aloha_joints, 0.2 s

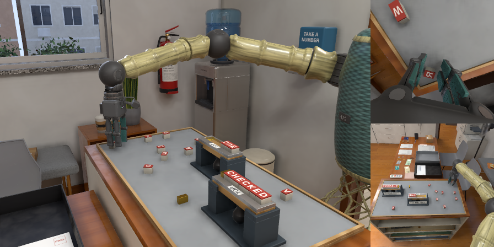R joints 104 22 66 62 -70 -80 -125, 959 -132 45, 0 0 -100, 33 94 0, 37. Torso joints 560. Camera 837 962 445, -10 -95 -31, -99 11 -1
[1.808, 0.379, 1.152, 1.087, -1.214, -1.393, -2.178, 0.33, 0.560]

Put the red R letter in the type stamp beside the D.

[1.805, 0.379, 1.148, 1.089, -1.215, -1.386, -2.176, 0.33, 0.560]
